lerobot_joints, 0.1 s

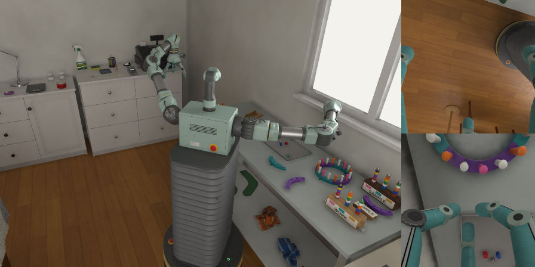R joints 85 85 -74 83 -136 125 30, 373 -624 134, -1 -1 -100, -24 97 0, 24, tips 0 -20 146, 17 10 146, -17 10 146. L joints 141 42 -128 61 -111 138 -131, 498 414 398, 0 0 -100, 0 -100 0, 142, tips 0 82 147, 71 -41 147, -71 -41 147. Torso joints 318. Base. Camera -1323 -428 1044, 82 29 -49, 34 -94 2
{"right_j1.pos": 84.7, "right_j2.pos": 85.4, "right_j3.pos": -74.4, "right_j4.pos": 82.9, "right_j5.pos": -135.9, "right_j6.pos": 124.8, "right_j7.pos": 29.6, "right_grip.pos": 17, "right_thumb_x.pos": 0.0, "right_thumb_y.pos": -20.1, "right_thumb_z.pos": 146.2, "right_index_x.pos": 17.2, "right_index_y.pos": 9.6, "right_index_z.pos": 146.3, "right_middle_x.pos": -16.8, "right_middle_y.pos": 9.9, "right_middle_z.pos": 146.3, "left_j1.pos": 141.3, "left_j2.pos": 41.8, "left_j3.pos": -127.7, "left_j4.pos": 60.8, "left_j5.pos": -111.2, "left_j6.pos": 138.1, "left_j7.pos": -131.0, "left_grip.pos": 100, "left_thumb_x.pos": 0.0, "left_thumb_y.pos": 82.0, "left_thumb_z.pos": 146.6, "left_index_x.pos": 71.1, "left_index_y.pos": -41.0, "left_index_z.pos": 146.5, "left_middle_x.pos": -71.1, "left_middle_y.pos": -41.0, "left_middle_z.pos": 146.5, "t1.pos": 317.5, "forward.pos": 0.0, "left.pos": 0.0, "turn_left.pos": 0.0}

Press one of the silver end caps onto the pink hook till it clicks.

{"right_j1.pos": 88.0, "right_j2.pos": 77.9, "right_j3.pos": -79.5, "right_j4.pos": 81.8, "right_j5.pos": -133.8, "right_j6.pos": 121.5, "right_j7.pos": 34.0, "right_grip.pos": 17, "right_thumb_x.pos": 0.0, "right_thumb_y.pos": -19.4, "right_thumb_z.pos": 146.2, "right_index_x.pos": 17.4, "right_index_y.pos": 9.6, "right_index_z.pos": 146.3, "right_middle_x.pos": -16.9, "right_middle_y.pos": 10.5, "right_middle_z.pos": 146.3, "left_j1.pos": 141.6, "left_j2.pos": 41.7, "left_j3.pos": -128.3, "left_j4.pos": 61.0, "left_j5.pos": -110.5, "left_j6.pos": 137.6, "left_j7.pos": -130.6, "left_grip.pos": 100, "left_thumb_x.pos": 0.0, "left_thumb_y.pos": 82.0, "left_thumb_z.pos": 146.6, "left_index_x.pos": 71.1, "left_index_y.pos": -41.0, "left_index_z.pos": 146.5, "left_middle_x.pos": -71.1, "left_middle_y.pos": -41.0, "left_middle_z.pos": 146.5, "t1.pos": 318.2, "forward.pos": -0.1, "left.pos": 0.0, "turn_left.pos": 0.0}
